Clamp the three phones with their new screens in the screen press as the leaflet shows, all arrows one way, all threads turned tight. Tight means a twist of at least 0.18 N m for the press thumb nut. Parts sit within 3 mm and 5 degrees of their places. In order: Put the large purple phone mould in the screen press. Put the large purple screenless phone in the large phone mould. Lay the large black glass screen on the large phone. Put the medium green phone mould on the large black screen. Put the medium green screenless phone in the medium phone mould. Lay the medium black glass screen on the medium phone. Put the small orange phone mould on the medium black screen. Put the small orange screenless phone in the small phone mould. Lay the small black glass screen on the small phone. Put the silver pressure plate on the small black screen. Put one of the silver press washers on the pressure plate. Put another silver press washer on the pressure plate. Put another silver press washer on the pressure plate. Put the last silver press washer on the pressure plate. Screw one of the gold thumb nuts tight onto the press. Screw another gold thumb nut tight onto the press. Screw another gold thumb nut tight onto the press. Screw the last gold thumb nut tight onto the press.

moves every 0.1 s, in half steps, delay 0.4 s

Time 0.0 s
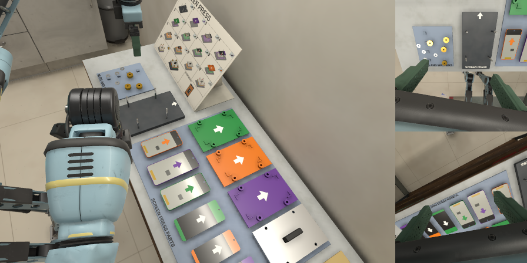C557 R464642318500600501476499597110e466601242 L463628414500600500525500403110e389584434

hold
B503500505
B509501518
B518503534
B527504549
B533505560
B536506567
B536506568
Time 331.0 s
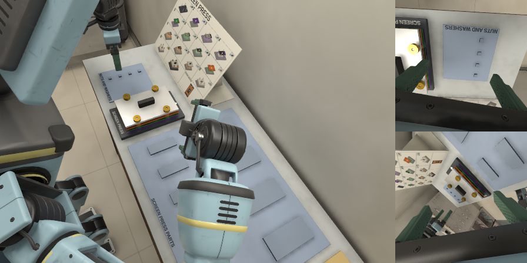C557 R507634345479573565480562424110e502621238 L441659430500600500470500595110e373617464

hold
L502502499
hold
hold
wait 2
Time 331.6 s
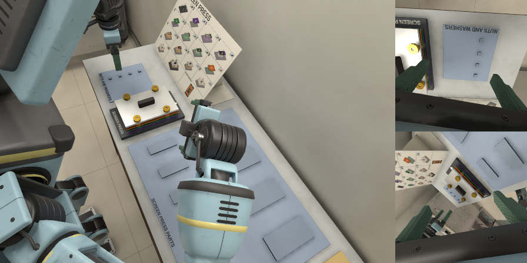C557 R507635345478573565480562424110e502621238 L441660430500600500470501595110e373617464

hold
hold
hold
hold
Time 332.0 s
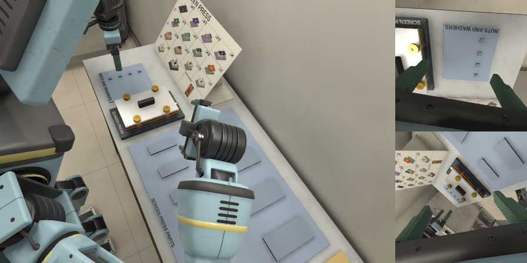C557 R507635345478573565480562424110e502621238 L441660430500600500470501595110e373617464

hold
hold
hold
hold
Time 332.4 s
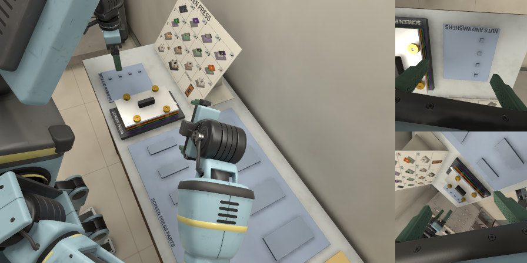C557 R507635345478573565480562424110e502621238 L441660430500600500470501595110e373617464

done
